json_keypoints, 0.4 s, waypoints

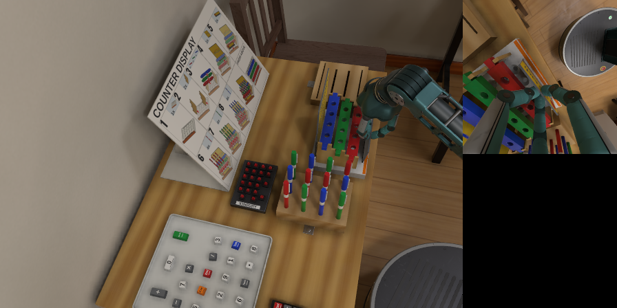R 434 -86 68, 4 6 -100, -74 68 1, 1, tips 0 -8 151, 9 5 153, -6 4 152. Base. Camera 261 578 936, 40 -41 -82, -81 -58 -11
{"arm": {"points": [429.0, -92.9, 188.1, 441.4, -93.3, 68.3, 426.0, -79.2, 68.5], "thumb": [0.0, -8.3, 150.8], "index": [9.2, 5.3, 152.9], "middle": [-6.2, 3.6, 151.6]}, "base": [0.0, 0.0, 0.000]}

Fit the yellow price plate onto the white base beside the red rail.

{"arm": {"points": [430.7, -92.7, 177.9, 442.7, -92.9, 58.1, 428.0, -79.4, 58.3], "thumb": [0.0, -1.1, 147.0], "index": [-6.3, -3.8, 144.0], "middle": [4.9, -2.9, 144.3]}}
